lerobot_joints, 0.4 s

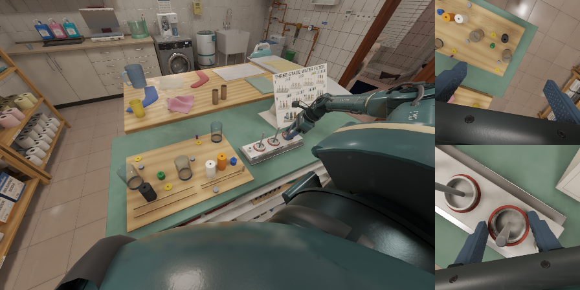R joints 90 87 -125 58 -42 54 -84, 357 -661 64, 34 21 -92, 57 -82 2, 57. L joints 150 3 -120 56 151 -108 47, 415 30 570, 0 0 -100, 0 100 0, 110. Torso joints 492. Base. Head -34 46. Camera 95 -45 561, 58 -39 -72, -57 -82 0
{"right_j1.pos": 89.5, "right_j2.pos": 87.2, "right_j3.pos": -125.0, "right_j4.pos": 57.6, "right_j5.pos": -42.3, "right_j6.pos": 54.3, "right_j7.pos": -84.4, "right_grip.pos": 52, "left_j1.pos": 149.6, "left_j2.pos": 2.6, "left_j3.pos": -119.8, "left_j4.pos": 55.8, "left_j5.pos": 151.3, "left_j6.pos": -107.6, "left_j7.pos": 46.6, "left_grip.pos": 100, "t1.pos": 491.8, "forward.pos": 0.0, "left.pos": 0.0, "turn_left.pos": 0.0, "pan.pos": -34.4, "tilt.pos": 45.8}

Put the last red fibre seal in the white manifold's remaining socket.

{"right_j1.pos": 89.2, "right_j2.pos": 85.9, "right_j3.pos": -125.4, "right_j4.pos": 57.5, "right_j5.pos": -44.4, "right_j6.pos": 54.3, "right_j7.pos": -82.4, "right_grip.pos": 48, "left_j1.pos": 149.6, "left_j2.pos": 2.6, "left_j3.pos": -119.8, "left_j4.pos": 55.7, "left_j5.pos": 151.3, "left_j6.pos": -107.7, "left_j7.pos": 46.6, "left_grip.pos": 100, "t1.pos": 491.5, "forward.pos": 0.1, "left.pos": 0.1, "turn_left.pos": 0.0, "pan.pos": -34.3, "tilt.pos": 45.7}
